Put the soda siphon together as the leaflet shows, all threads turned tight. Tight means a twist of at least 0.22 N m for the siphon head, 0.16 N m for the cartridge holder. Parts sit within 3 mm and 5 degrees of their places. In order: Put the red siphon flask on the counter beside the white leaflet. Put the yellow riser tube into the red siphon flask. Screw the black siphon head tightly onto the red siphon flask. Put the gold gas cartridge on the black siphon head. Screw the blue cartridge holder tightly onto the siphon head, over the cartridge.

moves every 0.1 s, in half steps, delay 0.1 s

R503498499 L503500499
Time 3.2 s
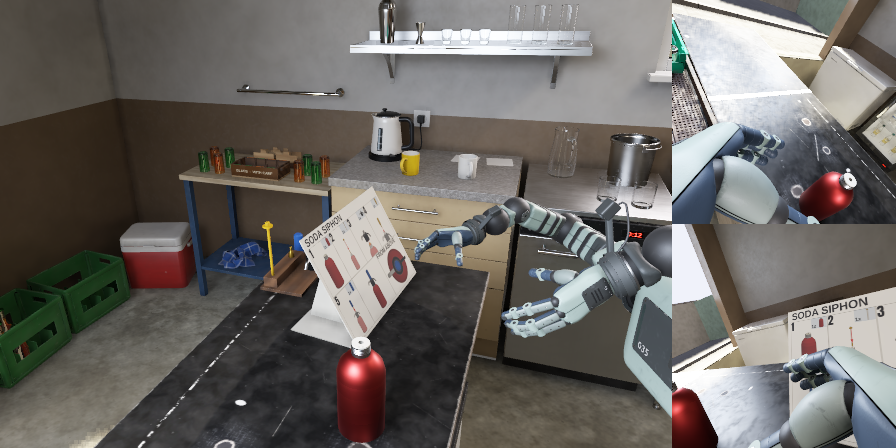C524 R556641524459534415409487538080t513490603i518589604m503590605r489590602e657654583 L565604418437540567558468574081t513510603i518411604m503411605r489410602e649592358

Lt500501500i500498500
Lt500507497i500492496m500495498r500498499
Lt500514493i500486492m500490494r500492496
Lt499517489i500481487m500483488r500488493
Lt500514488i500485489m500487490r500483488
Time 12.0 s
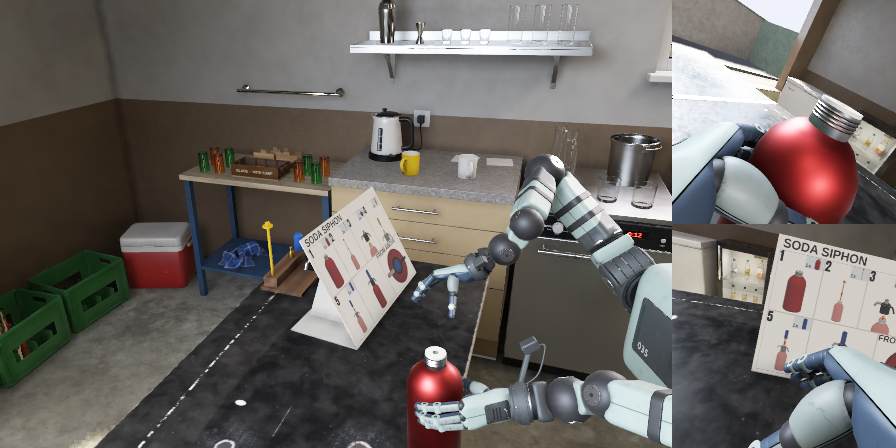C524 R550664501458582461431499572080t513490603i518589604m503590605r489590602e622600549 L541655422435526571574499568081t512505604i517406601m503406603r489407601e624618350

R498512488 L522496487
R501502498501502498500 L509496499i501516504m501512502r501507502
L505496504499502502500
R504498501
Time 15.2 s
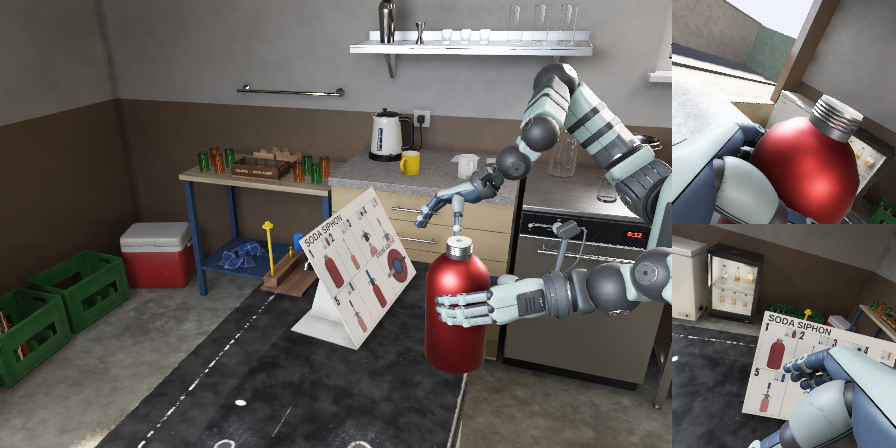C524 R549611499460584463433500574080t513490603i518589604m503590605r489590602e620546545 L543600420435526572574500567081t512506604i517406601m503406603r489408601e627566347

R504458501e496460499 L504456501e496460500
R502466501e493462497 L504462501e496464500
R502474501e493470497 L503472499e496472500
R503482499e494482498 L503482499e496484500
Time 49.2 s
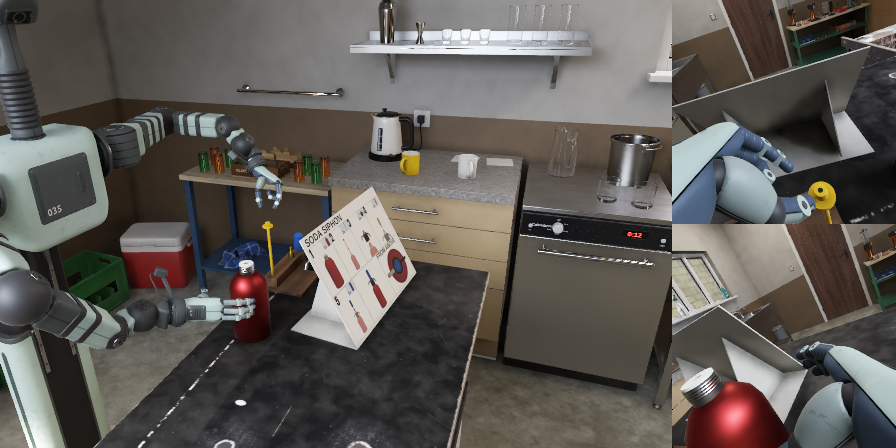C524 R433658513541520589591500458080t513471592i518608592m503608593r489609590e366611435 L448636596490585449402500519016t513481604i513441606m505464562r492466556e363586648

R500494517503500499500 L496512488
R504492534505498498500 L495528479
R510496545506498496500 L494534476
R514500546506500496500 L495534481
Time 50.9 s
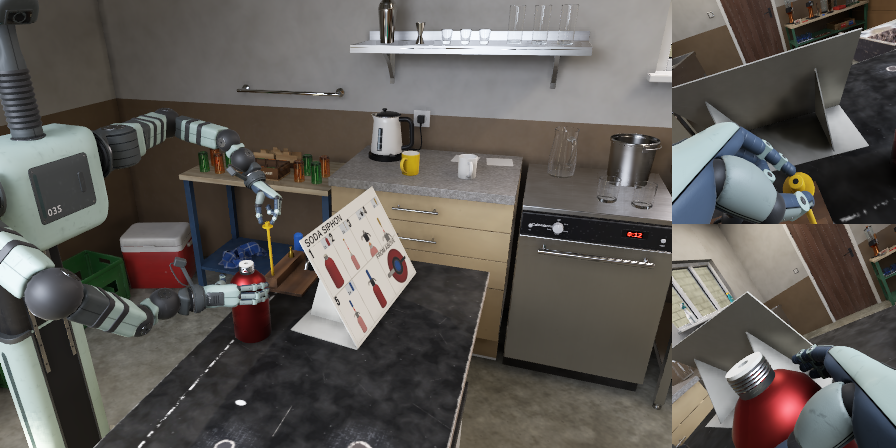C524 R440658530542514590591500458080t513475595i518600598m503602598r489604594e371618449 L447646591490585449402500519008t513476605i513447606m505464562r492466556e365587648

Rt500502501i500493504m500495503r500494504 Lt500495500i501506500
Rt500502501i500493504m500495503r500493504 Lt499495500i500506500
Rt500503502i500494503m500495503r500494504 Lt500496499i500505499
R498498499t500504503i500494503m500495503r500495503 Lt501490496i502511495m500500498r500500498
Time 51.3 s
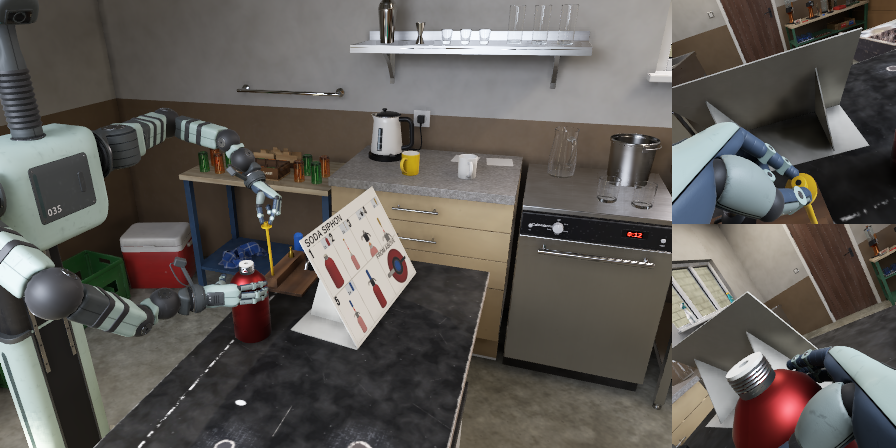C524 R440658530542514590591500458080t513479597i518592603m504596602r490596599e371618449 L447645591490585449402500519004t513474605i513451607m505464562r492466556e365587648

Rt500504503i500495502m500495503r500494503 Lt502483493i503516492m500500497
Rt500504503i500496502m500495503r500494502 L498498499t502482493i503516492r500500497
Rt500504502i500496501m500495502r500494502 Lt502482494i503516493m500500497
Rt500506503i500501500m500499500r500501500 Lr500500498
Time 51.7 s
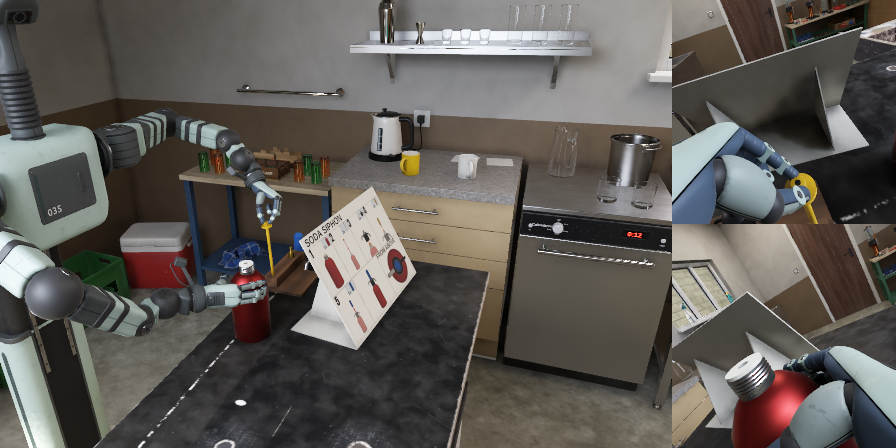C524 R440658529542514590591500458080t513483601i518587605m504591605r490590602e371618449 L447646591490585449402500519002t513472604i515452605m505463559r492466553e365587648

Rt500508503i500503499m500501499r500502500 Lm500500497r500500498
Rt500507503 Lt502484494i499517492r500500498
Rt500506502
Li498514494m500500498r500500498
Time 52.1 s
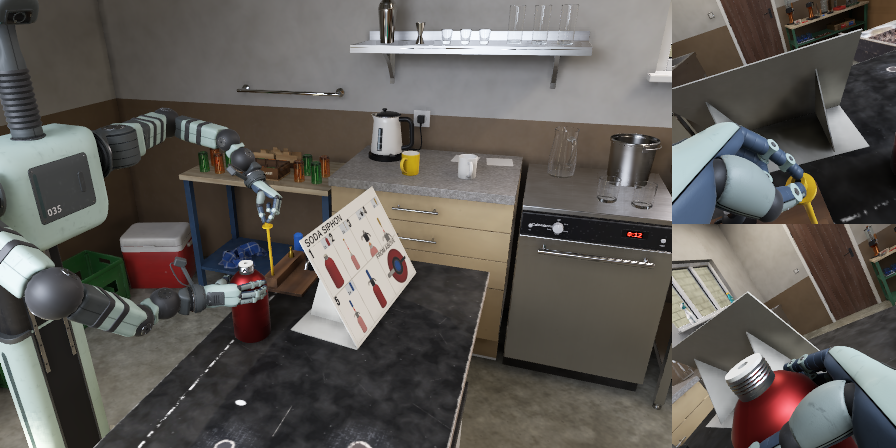C524 R440658530542514590591500458080t513491604i518589604m504592604r489593601e371618449 L447645591490585449402500519000t512468603i519455605m505463556r492466551e365587648

Lt502490497i497512495m500500498r500500498
Rt500505500 Lt502491496i498513494m500500498r500499498
Rt500506500 Lt502492497m500499498
Rt499502500i500499500r500498501 L496490499t502492497i499511495r500499499
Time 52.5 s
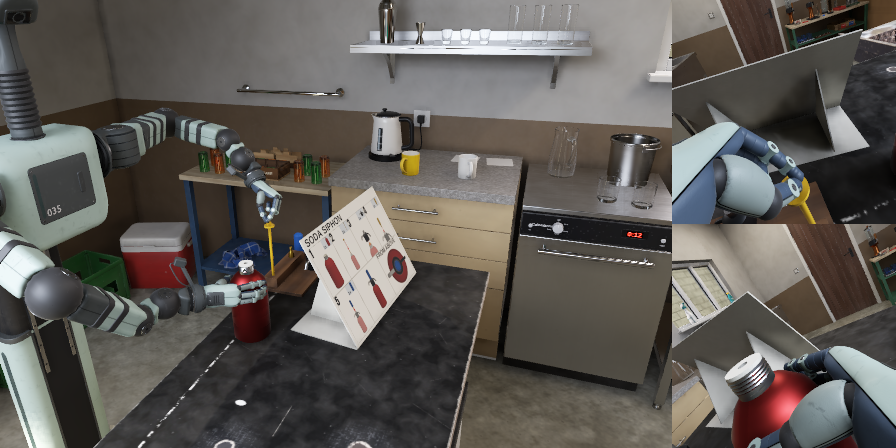C524 R440658530542514590591500458080t513495604i518590604m504592604r489593601e371618449 L447645591490585449402500519000t512462601i521461603m505463554r492465548e365587648

Rt499507502i500495502m500497501r500497501 L496468499t500506504i493495503m500500508r500501507
Rt500514503i500492502m500495501r500496501 L498442499t501506504i494494503m500501509
Rt500520503i500491503m500494501r500496501 L498422499t502504503i495497502
Rt500519502r500496501 L497410492500502500500t503499501i498500500
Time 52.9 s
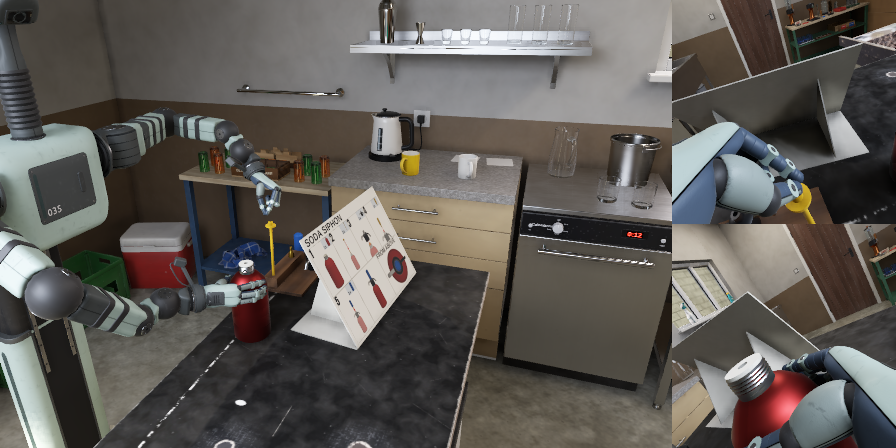C524 R440658530542514590591500458080t513496605i518586605m504591604r489591602e371618449 L447634591490585449402500519000t510466604i515457605m505464562r492467555e364586648

Rt500519501i499492502m500494501 L497412486500504500500t503494498i501507497m500499500
L496448488t502491497i501510496m500500497r500500497
Rr501495501 L498484495t502496499i500503499
Rt499518501m500494501 Li499500500
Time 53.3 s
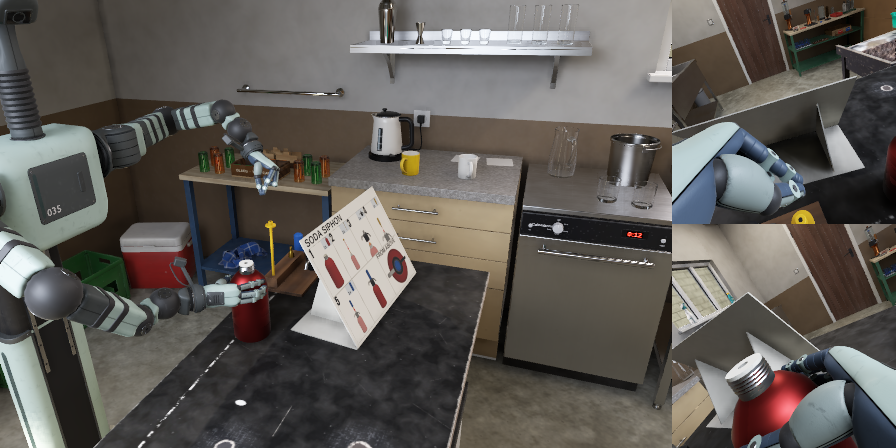C524 R440658530542513590591500458079t514496605i518585606m503590605r489591602e371618449 L447623589489585449402500520000t510467604i515460604m505463560r492466553e366585648

Rr501496501 L496498499t502496499i500499500r500499500
L496498499t502495499m500500501r500500501
Li501501499r500500501
Lt502497499i501500500r500500501
Li500498500m500500501r500500501
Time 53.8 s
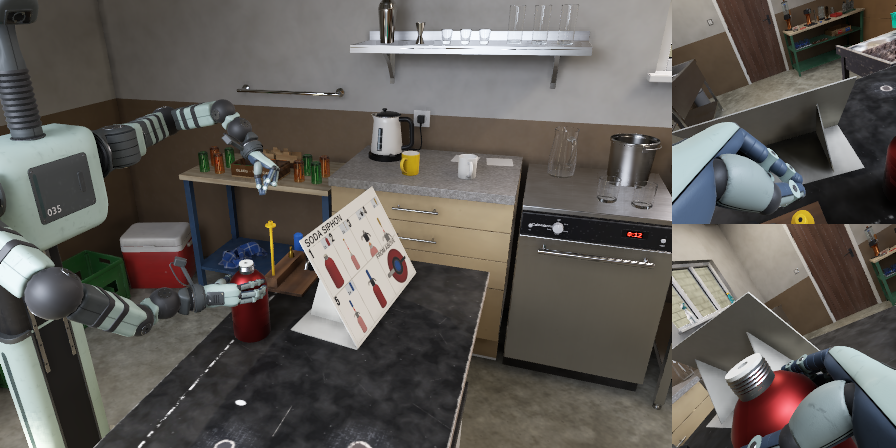C524 R440658530542514590591500458079t514496605i518585606m503590605r490591602e371618449 L447623589489585449402500520000t510467604i515459605m505464561r492466554e366585648

Lm500500501r500500501
Li500499500r500500501
Lt502496499i500500499
hold
hold
Li500499500
hold
hold
Lt501497499
Rt498519502i498494502m501494501
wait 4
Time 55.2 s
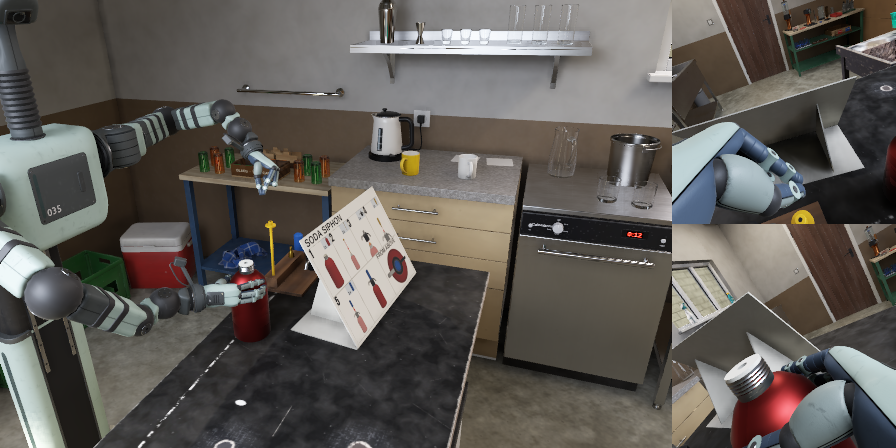C524 R440658530542514590591500458079t513495605i518585606m504589605r490590602e371618449 L447623589489585449402500520000t510467604i515459605m505464561r492466554e366585648

Lr500500499
hold
hold
Rm500496500
hold
Lm500500499
hold
hold
hold
Li501498500
hold
hold
hold
hold
hold
hold
hold
hold
Ri499496501r501496501
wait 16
Li500499500
hold
L498504499
L503520503t502503500i499493501m500500501r500500501
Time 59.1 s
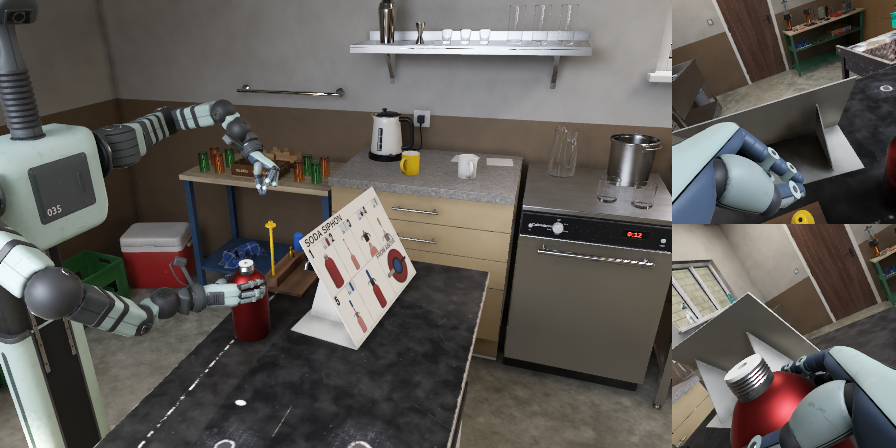C524 R440658530542514590591500458079t513495605i518585606m504589605r490590602e371618449 L447623589489585449402500521000t510467604i516459605m505464560r492466554e366585648

L508536507t501511500i498485501m500500502
L510542508t501515500i498480501r500500502
L508544507i498485499
L506544507t501507500
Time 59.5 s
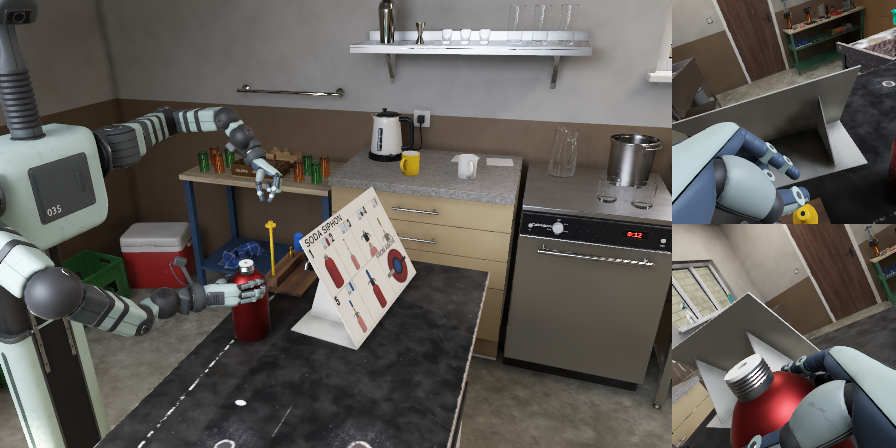C524 R440658530542514590591500458079t513495605i518585606m504589605r490590602e371618449 L449631591489585449402500521011t511478604i514444606m505464562r492466555e367586648

L505542504t501502500
L504536501i499500500
L501534498
L499530497t500499500
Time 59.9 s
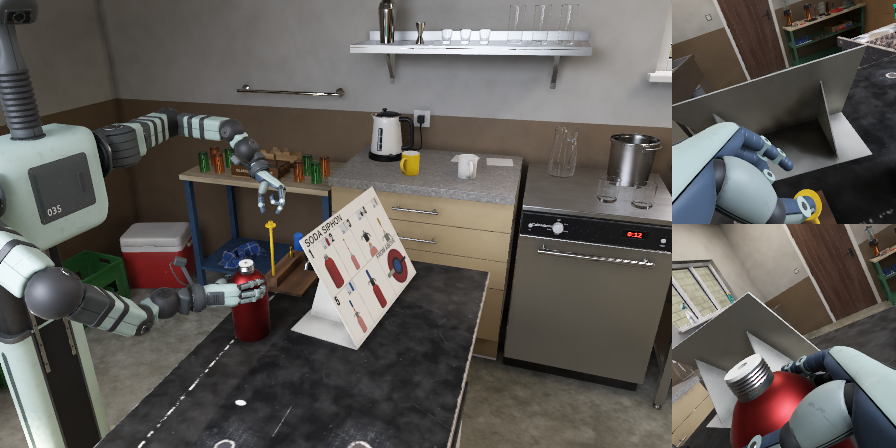C524 R440658530542514590591500458079t513495605i518585606m504589605r490590602e371618449 L450640592489585449402500521018t512482604i513440605m505464562r492466556e368587648

L498526495
L498522495
L497518497
hold
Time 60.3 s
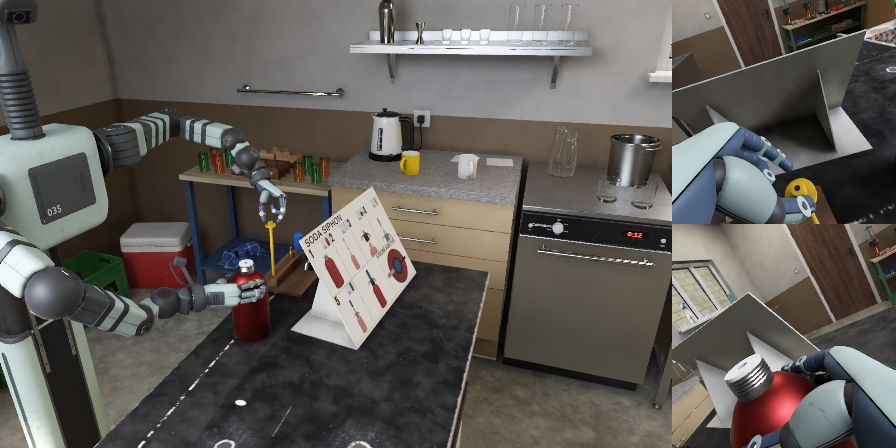C524 R440658530542514590591500458079t513495605i518585606m504589605r490590602e371618449 L450646592489585449402500521017t512481604i513440606m505464562r492466556e369587648

Ri498497501m499496501r501495501 L496500499
hold
hold
L498500499t500498500i499502500
L500504500t500496500i500505500
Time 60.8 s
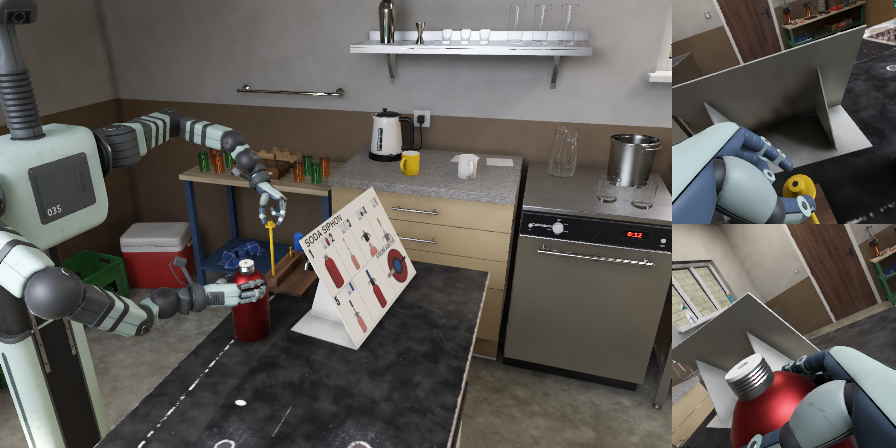C524 R440658530542514590591500458079t514496605i518586605m504590605r490590602e371618449 L450646592489585449402500520017t512481604i513440606m505464562r492466556e369587648

Lt500496500i500505500
Lt500496500i500506500
Lt500496500i500501500
hold
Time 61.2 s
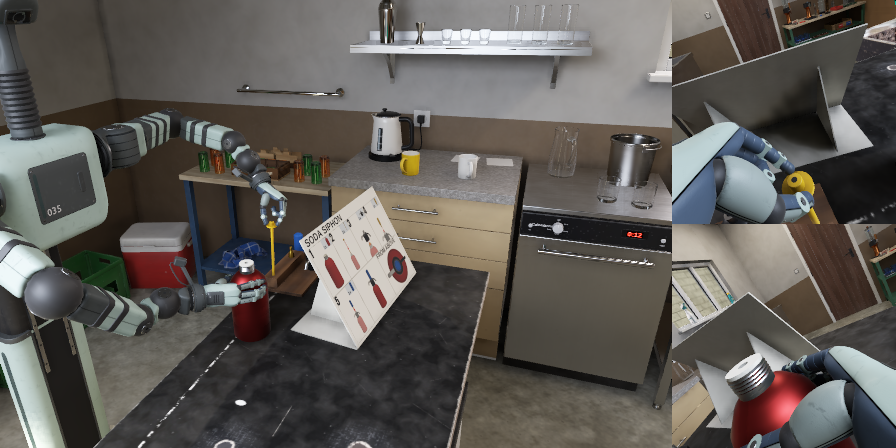C524 R440658530542514590591500458079t514496605i518586605m504590605r490590602e372618449 L450647592489585449402500520011t513477605i512444606m505464562r492466556e369587648

Lt499496500
Lt499495500
hold
Lt499495500
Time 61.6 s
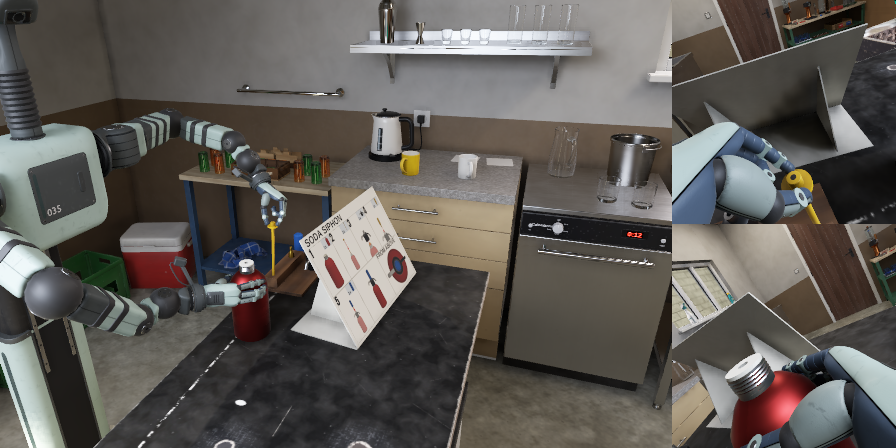C524 R440658530542513590591500458079t514496605i518586605m504590605r490590602e372618449 L450647592489585449402500520008t513473605i513443606m505464562r492466556e369587648

Lt499495500
Lt499494499
Lt499493499
Lt499493499
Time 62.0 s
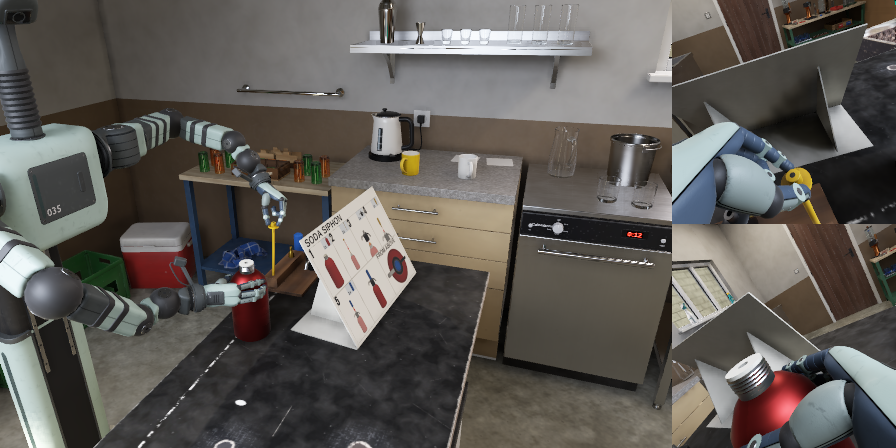C524 R440658530542513590591500458079t514496605i518586605m504590605r490590602e372618449 L450647592489585449402500520004t514469605i512442606m505464562r492466556e369587648

L498498499t499499499i500505499
Rt497518501i499496501m500494501 L498496499t500493497i502512497m500500499r500500499
Lt501487495i503518495m500500497r500500497
L497494497t501484494i503518495
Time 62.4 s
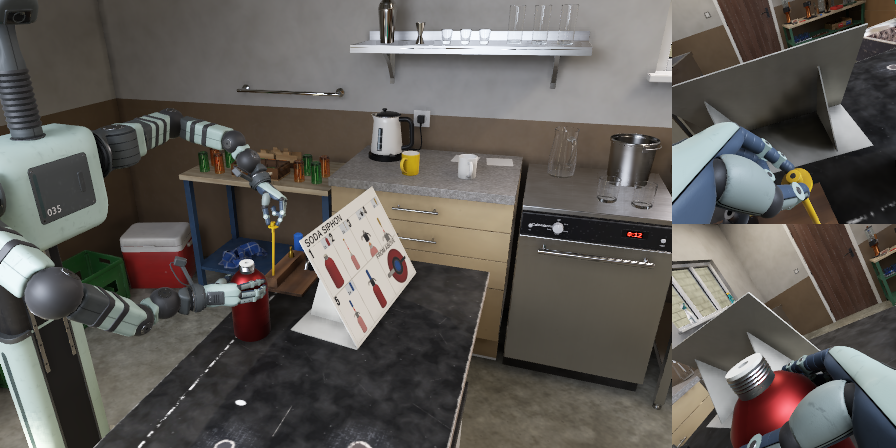C524 R440658530542513590591500458079t514496605i518586605m504590605r490590602e372618449 L450647592489585449402500520004t513470605i513443606m505464561r492466555e369587648

R497500497 L497494497t500489497i501512497m500500497
L498490499t500491497i501510497m500500497r500500498
L498488499r500500498
Lm500500497r500500498
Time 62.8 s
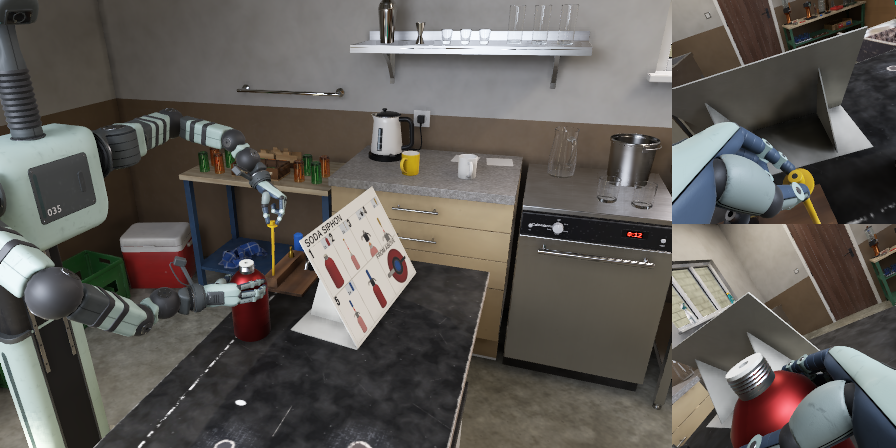C524 R440658530542514590591500458079t514496605i518586605m504590605r490590602e371618449 L450645592489585449402500520004t513471605i513444606m505463557r492466552e369587648

Lr500500498
hold
Lm500499498r500499498
L498494499
L498478499
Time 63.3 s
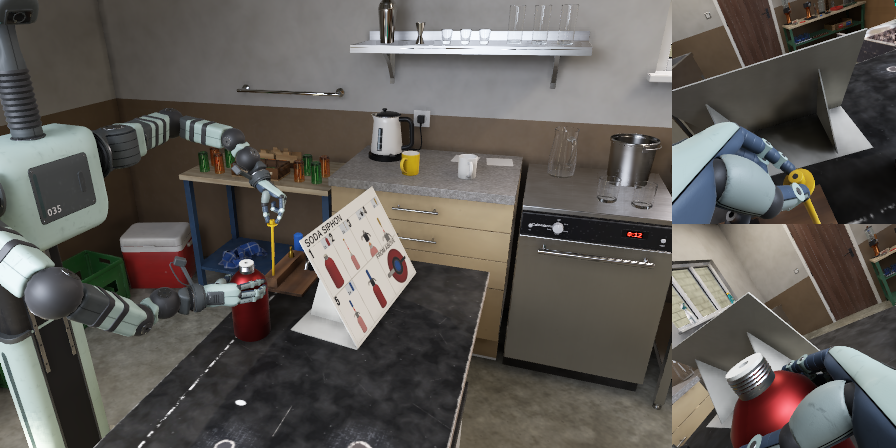C524 R440658530542514590591500458079t514496605i518586605m504590605r490590602e371618449 L450645592489585449402500520005t513471605i513444606m505463554r492465549e369587648

Rt496518501r500494502 L498456499
L496434499r500499499
L498418495
L495410485500504500500
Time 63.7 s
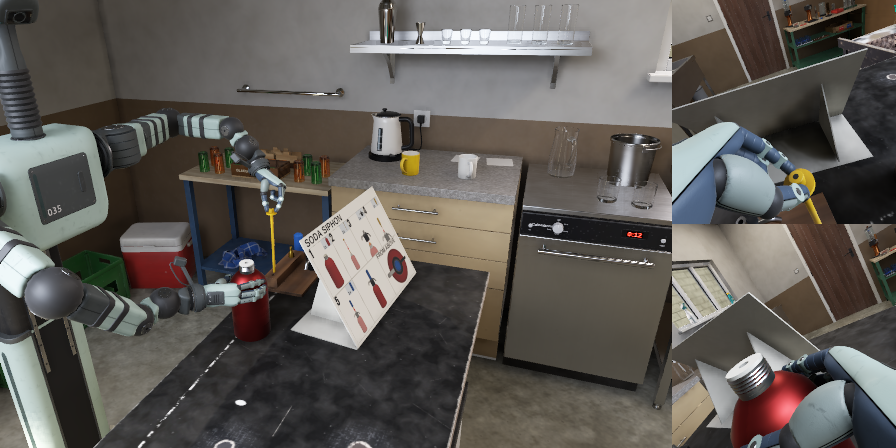C524 R440658530542513590591500458079t513496605i518586605m504590605r489590602e371618449 L450632592490585449402500520005t512471605i513444606m505462554r492464548e368586648

L494410472500510500500
L491416447500516500500
L489424425500520500500
L489432414500524500500
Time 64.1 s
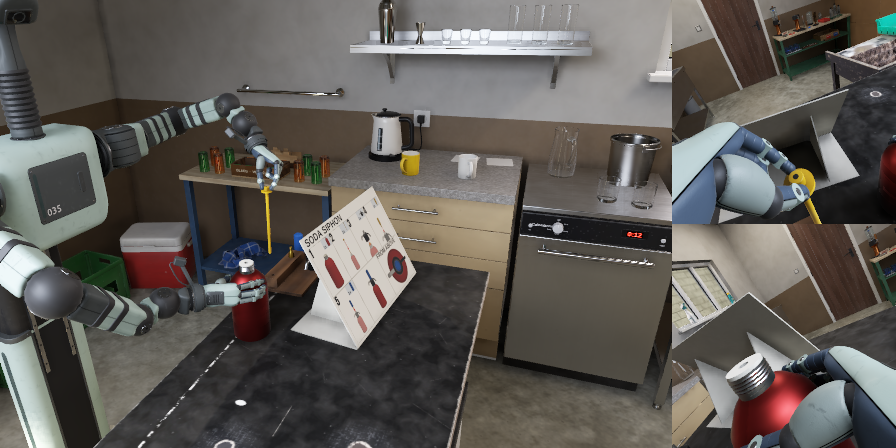C524 R440658530542513590591500458079t513496605i518586605m504590605r489590602e371618449 L449614581484585450405500531005t512471605i513444606m505462554r492464548e376585646

Rt496518501i500496501r501493502 L488434411500526500500t501489496i501511497
L486432409500526500500t501490497i501509498m500500499r500500499
L486432409500528500500
L486438411500528500500
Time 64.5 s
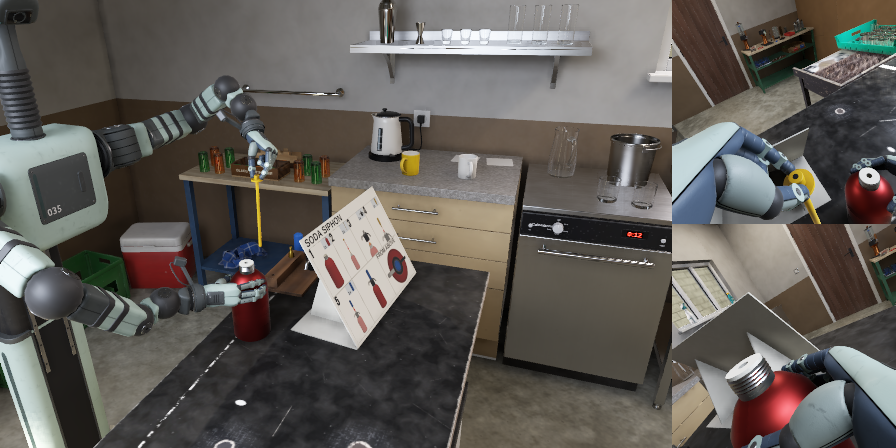C524 R440658530542513590591500458079t513496605i518585605m504590605r490590602e371618449 L446600562475585454413500549005t512470605i513444606m505462553r492464547e393581639

L488448411500524500500
L487462413500520500500
R498502499 L486478419500518500500r500500501
L486492426500514500500
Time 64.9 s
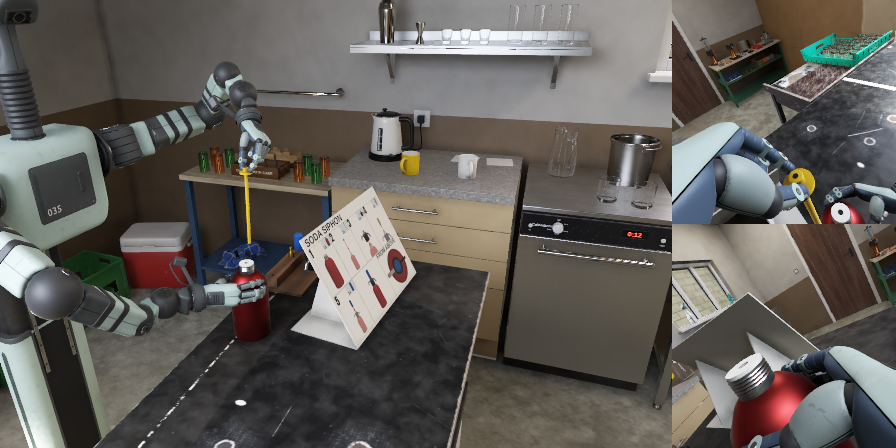C524 R440658530542513590591500458079t513496605i518585605m504590605r490590602e372618449 L443592544467585459422500562005t512470605i513444606m505462553r492464547e406576629

R496504499 L488500433498510499500
R497504497m500495501 L491510447498508499500
L491514462500504500500
R499504497i498497501 L495510481
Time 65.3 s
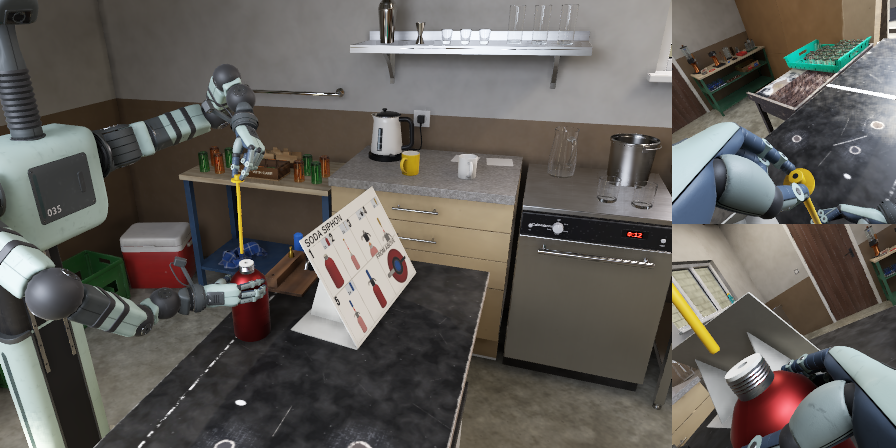C524 R440658530542513590591500458079t513496605i519585605m504590605r490590602e371618449 L441593533465585461426500567005t512470605i513444606m505462553r492464548e411575623

hold
hold
Ri499496501
L499500497
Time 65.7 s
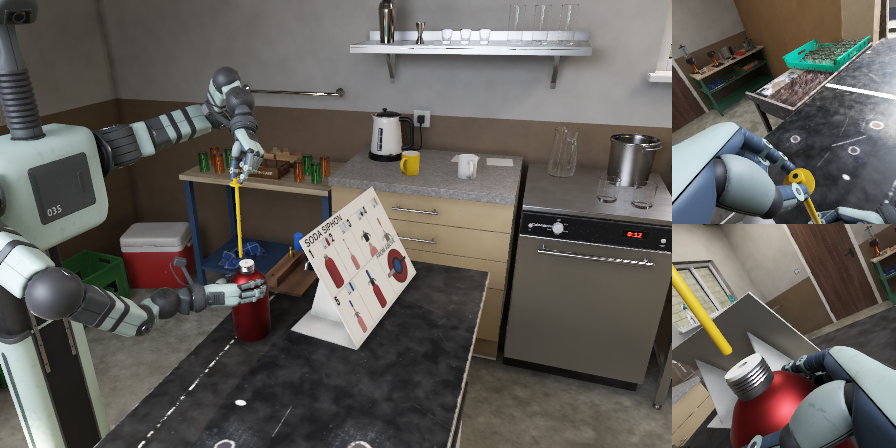C524 R440658530542513590591500458079t513496605i518585605m504590605r490590602e372618449 L441594532465585461425500567005t512470605i513444606m505462553r492464548e412575623

L502508494503500497500
L505514493506500491500
L503510497
R497504497
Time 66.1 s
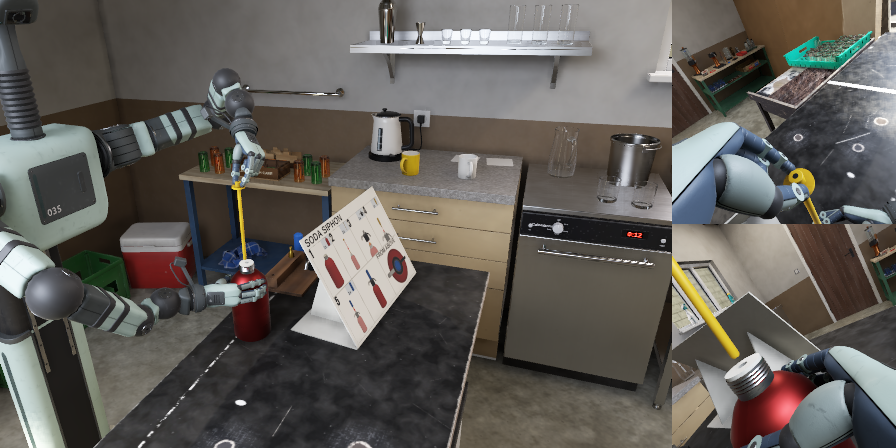C524 R440658530542513590591500458079t513496605i518585606m504590605r490590602e372618449 L442596531468587463426501567005t512470605i513444606m505462553r492464548e412575622

hold
hold
L496504499
L496510499
L496514499
